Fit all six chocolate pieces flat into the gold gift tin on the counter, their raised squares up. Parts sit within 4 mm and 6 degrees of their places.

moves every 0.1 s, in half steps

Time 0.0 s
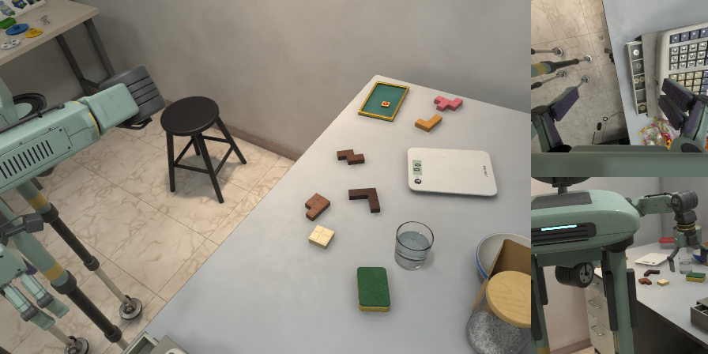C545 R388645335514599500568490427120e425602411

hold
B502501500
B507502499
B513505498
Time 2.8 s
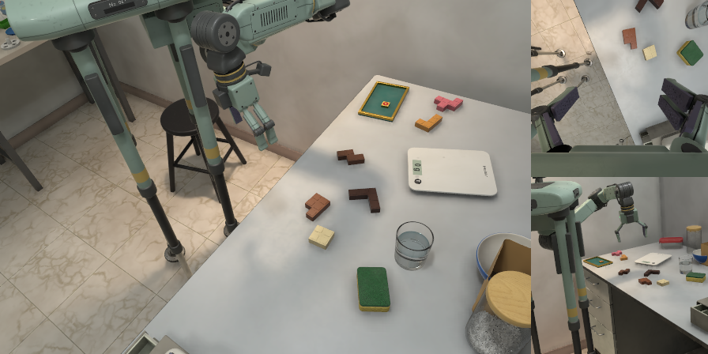C545 R476645430514599497555490417120e524602498

B532511495
B525509496
B518506497
B511504498
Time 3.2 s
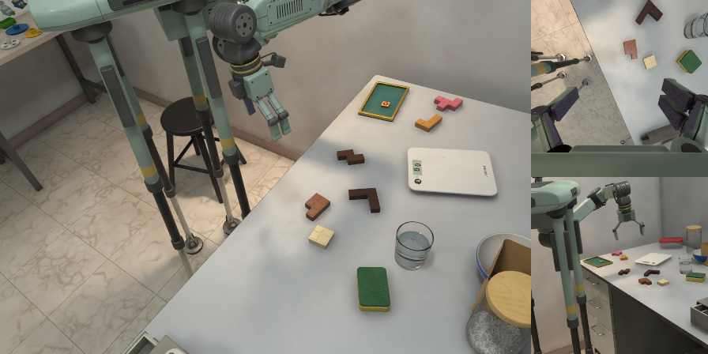C545 R483645436514599497554490417120e532602504

hold
hold
hold
hold
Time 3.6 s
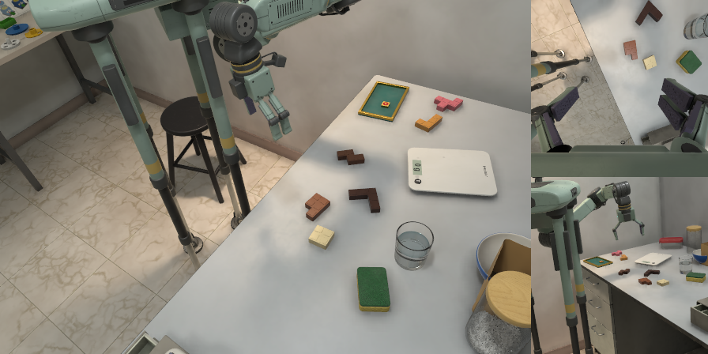C545 R483645436514599497554490416120e533602505

hold
R504506496500504498460
R507516489500510496460
R522542474497524492460
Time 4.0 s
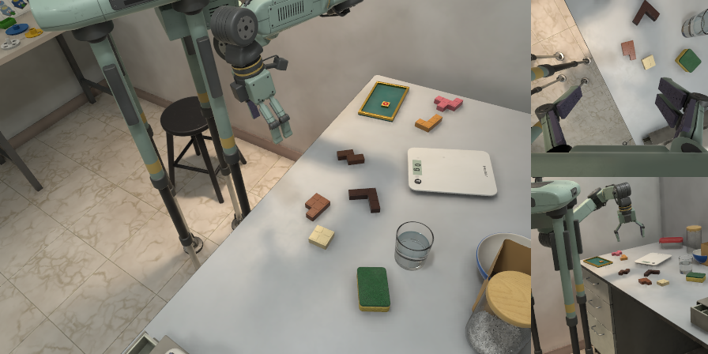C545 R484647435516599496550489414109e533603504

R537568459497538486460
R550594444498552476460e513542483
R557608435500560472500e508542479
R561616429501566468500e506544477
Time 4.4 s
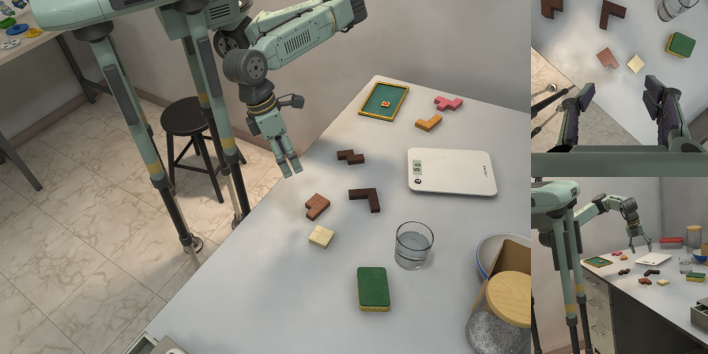C545 R495667423528595488513484402073e535611501

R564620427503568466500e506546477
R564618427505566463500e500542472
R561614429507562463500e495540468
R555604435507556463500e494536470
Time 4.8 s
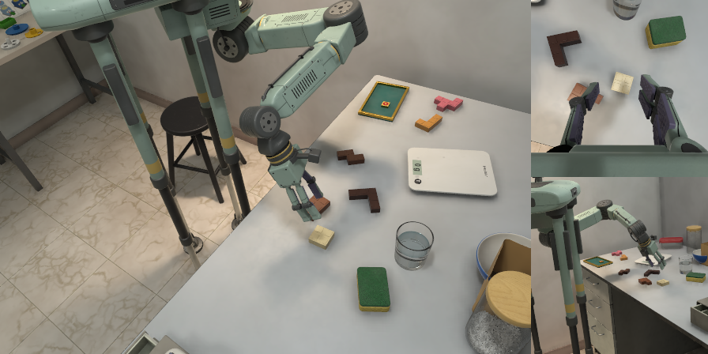C545 R507691409543587477466492406065e535620494

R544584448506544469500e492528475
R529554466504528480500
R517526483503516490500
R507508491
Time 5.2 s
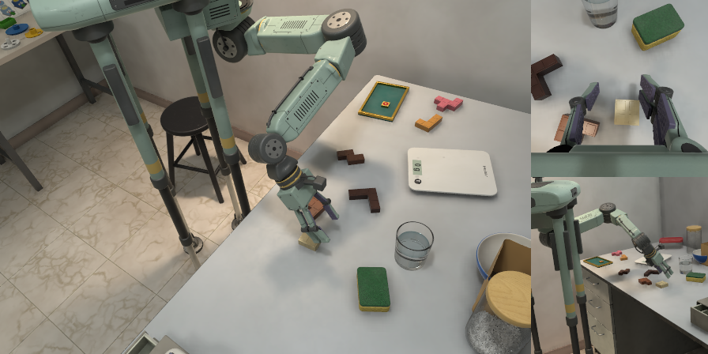C545 R513700403549583472449500414065e534624490

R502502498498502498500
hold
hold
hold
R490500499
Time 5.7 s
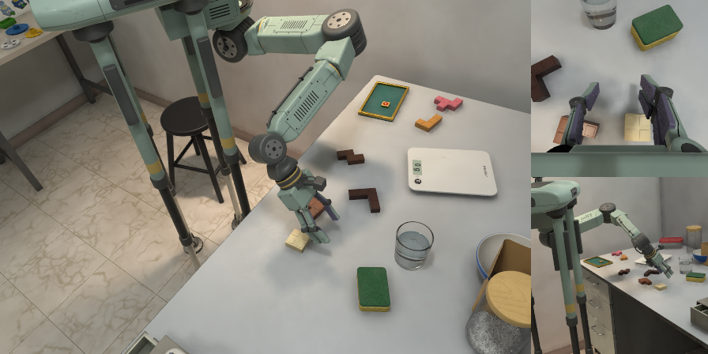C545 R513701402549582470448500414065e534624490

R474500498500502500500
R446502496500506500500
R427504494500506500500
R433506493500506500500e473502464
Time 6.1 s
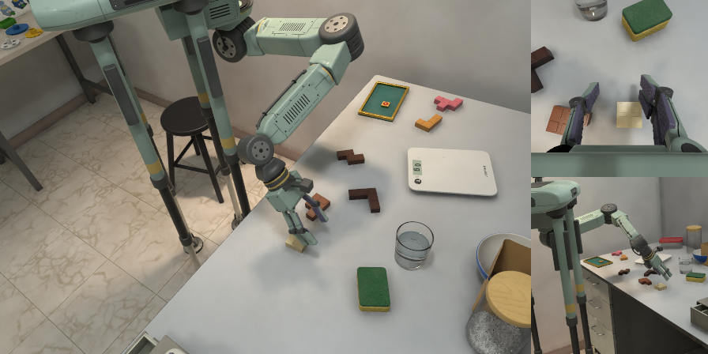C545 R506701402548582469446500416065e531625486

R458510497502504500500
R482510499
hold
hold
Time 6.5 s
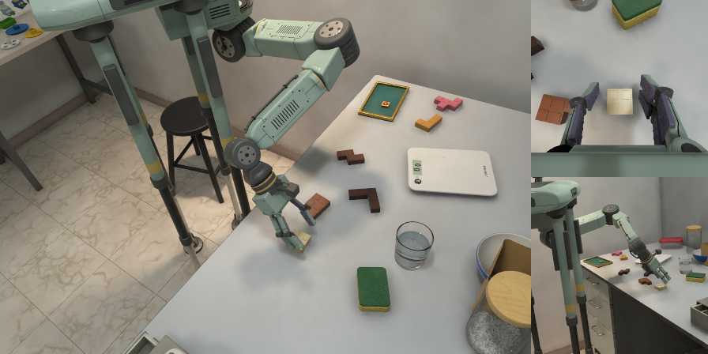C545 R498702401548582469445501417065e528626482

hold
hold
R500502500
hold
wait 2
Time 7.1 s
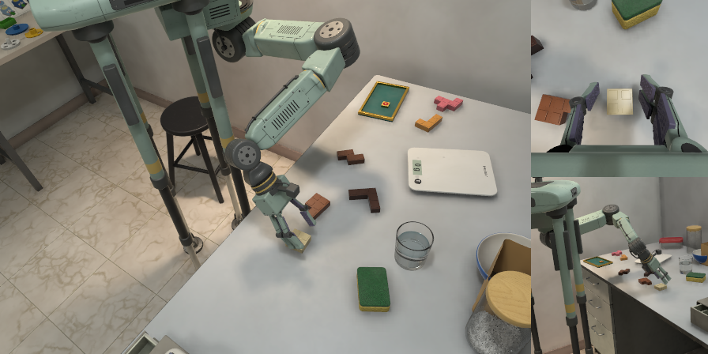C545 R498703401548582469445501417065e528626483

R502508500498498500500
R502518498
R502528498
R500530498
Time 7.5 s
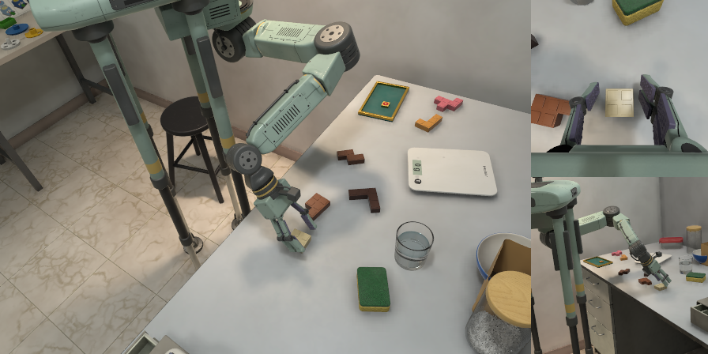C545 R498707401548582468445500416065e529628482

R500522500
R500514500500500500479
R500506500
hold
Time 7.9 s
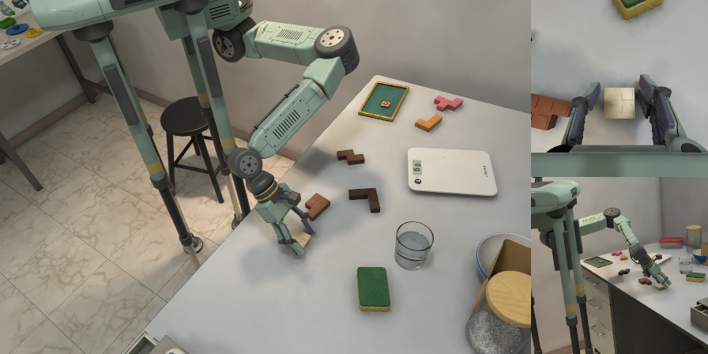C545 R498710401548582468445500416059e528630481

hold
R500500500
hold
hold
R500494500500500500495
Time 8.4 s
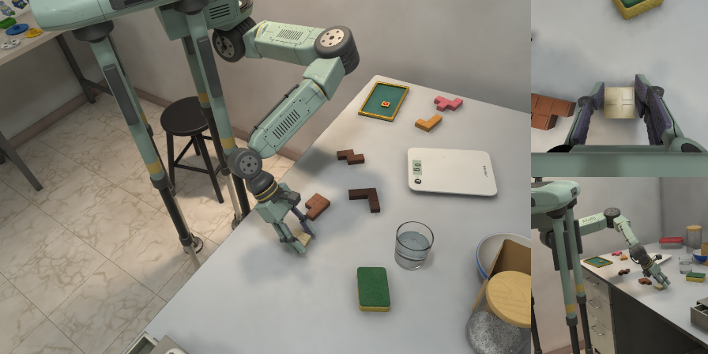C545 R498710401548582468445500416049e528630481

R500486502
R504462506
R513442513e508460521
R531430536500498500500
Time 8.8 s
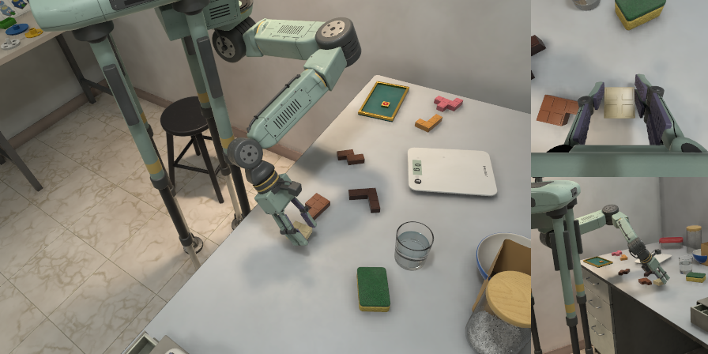C545 R500701403548582468445500416049e530626484

R549430560
R569448585
R582470602e552462618
R587488611502498500500e549470631
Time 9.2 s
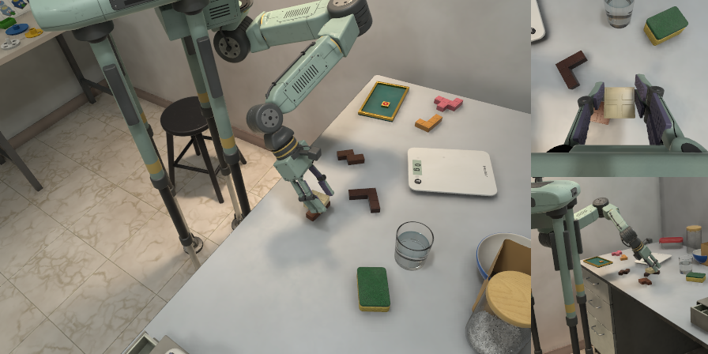C545 R514692420548582468446499416049e539617503

R588496615e547498641
R586502618502496500500e544524651
R586502616
R584500616
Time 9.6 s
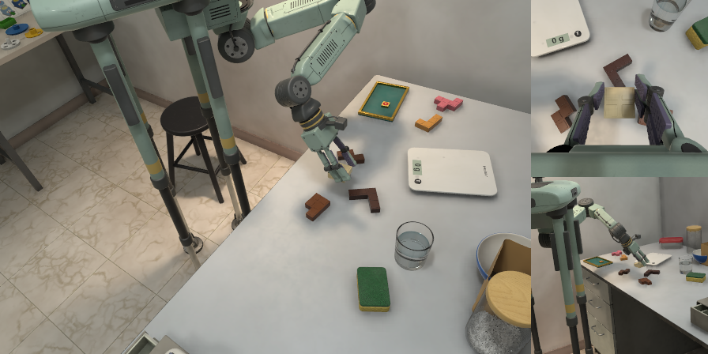C545 R529692441549582469447500415049e547619533

R582498618
R582500620500498500500e473490665
R580500618
R578500618
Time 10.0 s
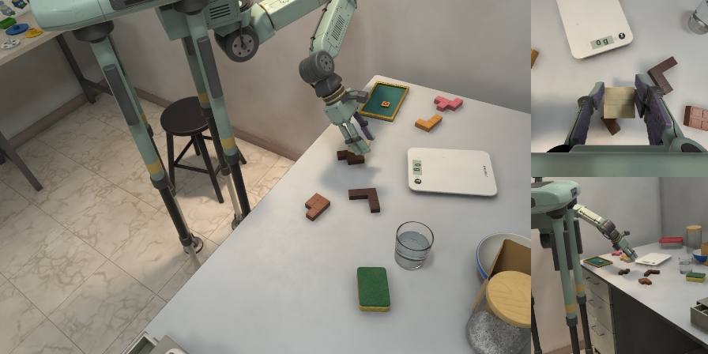C545 R548692469549582470448500415049e542617567

R578500622502496500500
R574500622
R574500624e409492622
R574500626500498500500e401490612
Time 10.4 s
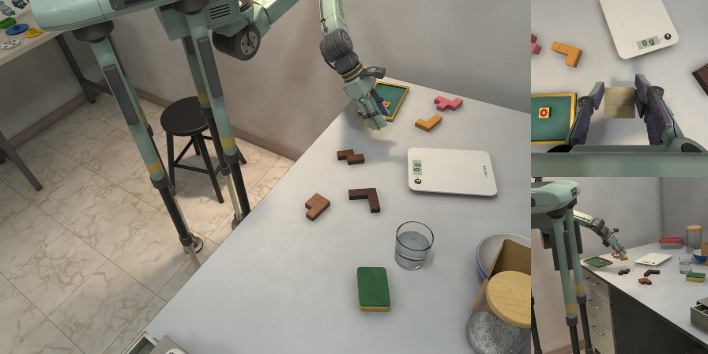C545 R563692494549582471449500414049e526617596

R570500625e403492590
R570508625e410498573
R568516625502498498500
R566528625
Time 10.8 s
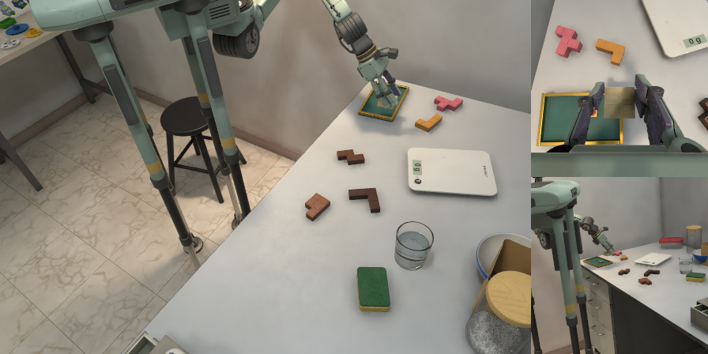C545 R577694520550582471450500413049e507616612

R562538621500496500500
R550542596
R536538571
R519526543
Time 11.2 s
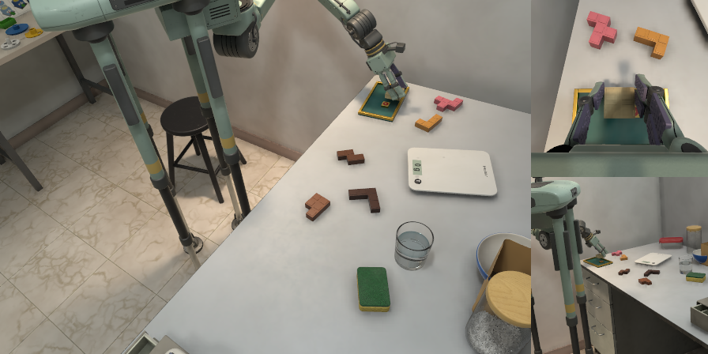C545 R586701537550582471451500413049e499621618

R508514519
hold
hold
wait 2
R500500500
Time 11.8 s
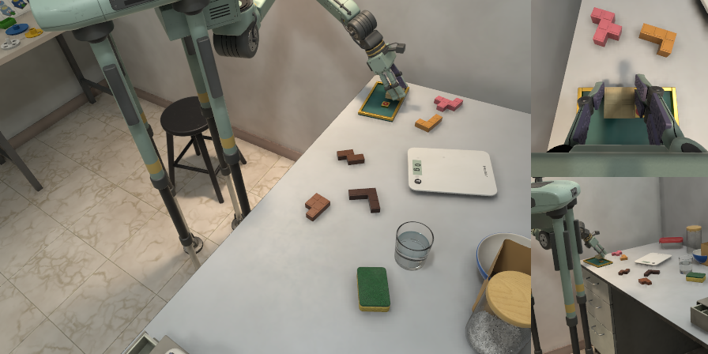C545 R587703539550582472451500413049e498622619

hold
hold
R496504500
R492508503500498500500
R494514502
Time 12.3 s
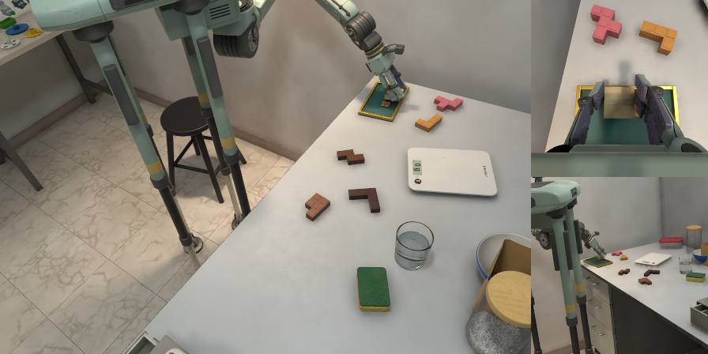C545 R586704540550582472452500412049e498623619

R498518502
R500516498
R500512498
R498508498
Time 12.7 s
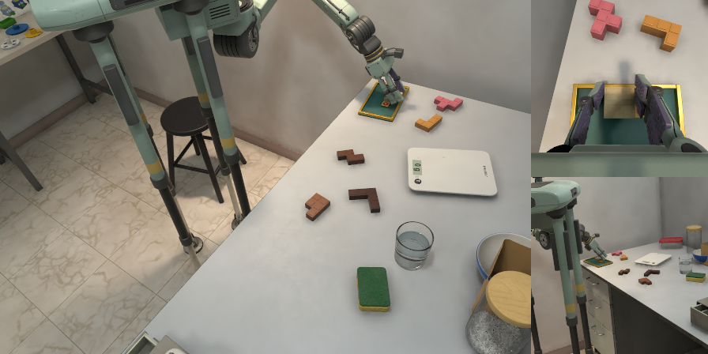C545 R586708540550582472452500412049e499625619

R500508498500502500510
R500504498500502500506
hold
hold
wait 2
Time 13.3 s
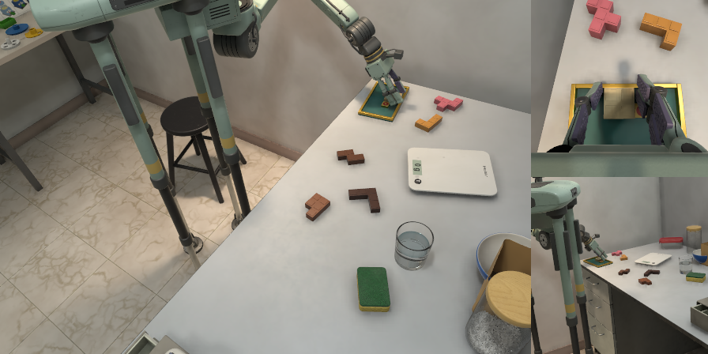C545 R586708539550582472451500413055e499626619

R500494500
R500484500
R498466498500498500500
R493448493498494502500e491456493
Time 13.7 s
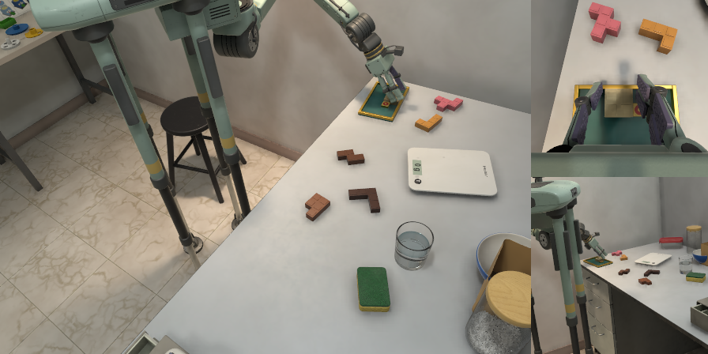C545 R586704539550582472452500412055e498624619

R482440475493484509500
R466446453485470517510
R444466424478452526500
R428486403474438532500e555488465
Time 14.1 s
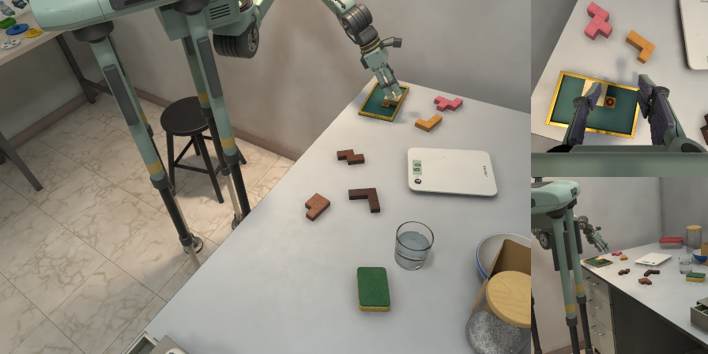C545 R577694528546585475477484404062e500617616

R419496390473428536500e576492452
R417500386473424538500e589498437
R414502384475420536500e598502424
R415502386477418534500e597502412
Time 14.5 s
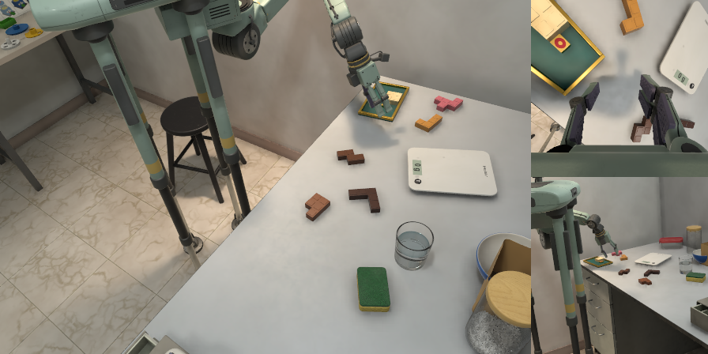C545 R560694505535592481534468411065e517616604

R414500384479416534500e598504396
R412500381481414534500e595504380
R414500384484414531500e586502369
R412502383486412531500e575504358
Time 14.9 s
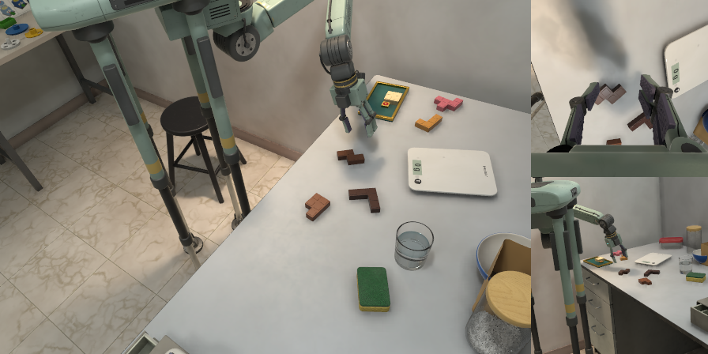C545 R543694481524596487583473452065e536616580

R412500383488412529500e560504351
R412502383492412527500e546506348
R415504386494412525500e530506349
R412510385496410524500e518512346
